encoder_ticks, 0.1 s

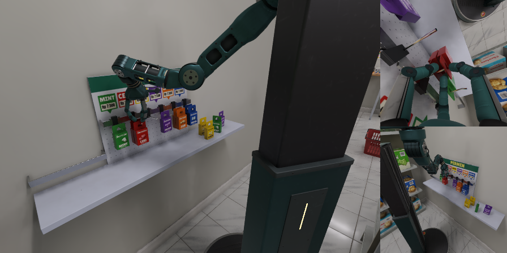R joints -68 41 64 -42 -104 -96, 339 448 231, 2 2 -100, -89 45 -1, 26, tips 0 -21 152, 19 11 153, -18 11 153. Torso joints 843. Base. Camera -480 385 508, 90 -19 -38, -22 -98 -3
1274,2518,2780,1572,866,957,26,0,-21,152,19,11,153,-18,11,153,843,0,0,2048

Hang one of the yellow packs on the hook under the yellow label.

1272,2503,2847,1562,827,920,26,0,-21,152,19,11,153,-19,10,153,843,0,0,2048
